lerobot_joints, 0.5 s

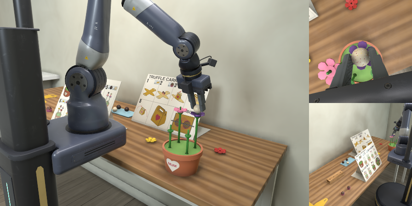R joints 62 19 108 25 42 111, 297 -314 246, 35 -6 -93, -18 -98 -1, 30. Torso joints 575. Base. Camera -422 -689 475, 75 60 -27, 63 -78 2
{"j1.pos": 62.3, "j2.pos": 19.2, "j3.pos": 108.4, "j4.pos": 25.3, "j5.pos": 42.2, "j6.pos": 110.6, "grip.pos": 28, "t1.pos": 574.9, "forward.pos": 0.0, "left.pos": 0.0, "turn_left.pos": 0.0}

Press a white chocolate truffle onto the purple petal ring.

{"j1.pos": 62.4, "j2.pos": 20.7, "j3.pos": 109.4, "j4.pos": 26.6, "j5.pos": 40.0, "j6.pos": 108.9, "grip.pos": 18, "t1.pos": 574.5, "forward.pos": 0.1, "left.pos": -0.2, "turn_left.pos": 0.0}
